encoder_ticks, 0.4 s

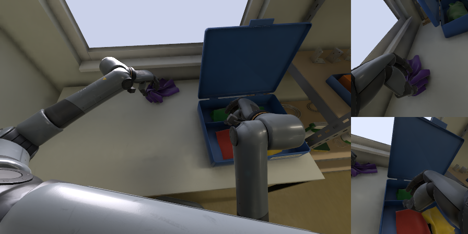R joints -13 -1 -27 142 -13 -82 32, 449 -123 953, 19 30 -93, 97 -18 14, 22, tips 17 27 123, 25 66 124, 6 66 125, -14 66 121. L joints 21 55 -31 107 58 -50 0, 601 218 868, 9 -7 -99, -79 60 -11, 41, tips 17 -18 123, 26 -75 124, 6 -75 124, -15 -76 121. Torso joints 654. Base. Head 10 56. Camera 120 12 1397, 55 10 -83, 17 -99 0
1898,2042,1741,3664,1897,1113,2410,22,17,27,123,25,66,124,6,66,125,-14,66,121,2290,2678,1701,3264,2709,1482,2048,41,17,-18,123,26,-75,124,6,-75,124,-15,-76,121,654,0,0,2048,2161,2686

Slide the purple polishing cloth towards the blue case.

1899,2041,1741,3664,1898,1112,2409,22,17,27,123,26,66,124,6,66,125,-14,66,122,2287,2675,1698,3262,2706,1487,2046,41,17,-18,123,26,-75,124,6,-75,124,-15,-76,121,654,0,0,2048,2160,2686
